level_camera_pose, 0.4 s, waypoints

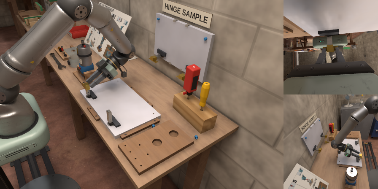R -224 536 830, -73 49 -47, 55 0 -84, 31. Camera 624, 1 58 81, 100 -1 0
R444634458427549453555500416031

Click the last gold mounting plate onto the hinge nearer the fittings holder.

R463632460454551428584500446031
